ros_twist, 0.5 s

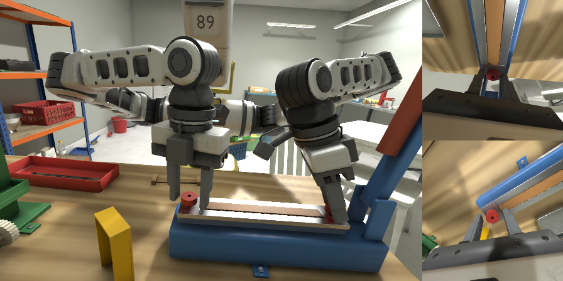R 451 -10 97, 0 1 -100, 31 95 1, 44. L 449 234 99, 8 41 -91, -98 19 0, 36. Base. Camera 742 23 295, -95 -1 -32, -3 100 7

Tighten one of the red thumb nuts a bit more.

right_twist: {linear: {x: 0.000, y: 0.000, z: -0.001}, angular: {x: 0.01, y: -0.02, z: 2.00}}
right_gripper: {position: 0.044}
left_twist: {linear: {x: 0.004, y: 0.000, z: 0.001}, angular: {x: 0.01, y: 0.01, z: 1.52}}
left_gripper: {position: 0.036}
cmd_vel: {linear: {x: 0.000, y: 0.000}, angular: {z: 0.000}}
